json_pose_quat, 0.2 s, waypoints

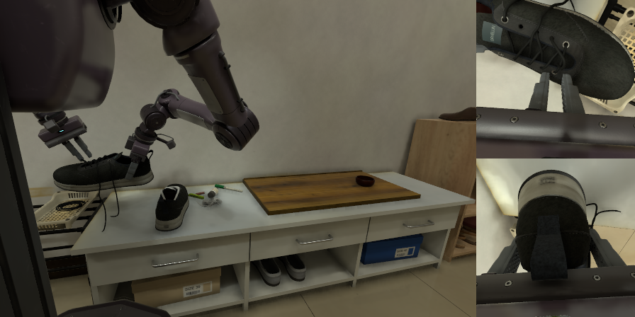R 489 -73 568, 24 42 -87, -97 0 -26, 81. L 500 68 620, 32 -34 -88, -16 90 -41, 16. Base. Camera -331 -235 808, 93 -25 -25, -25 -97 2
{"right": {"position": [0.489, -0.073, 0.568], "rotation": [0.243, -0.705, 0.664, 0.062], "gripper": 0.081}, "left": {"position": [0.500, 0.068, 0.620], "rotation": [0.142, -0.113, 0.964, -0.195], "gripper": 0.016}, "base": [0.000, 0.000, 0.000]}

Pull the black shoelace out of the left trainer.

{"right": {"position": [0.488, -0.074, 0.569], "rotation": [0.247, -0.699, 0.669, 0.061], "gripper": 0.071}, "left": {"position": [0.496, 0.067, 0.636], "rotation": [0.143, -0.113, 0.964, -0.195]}}
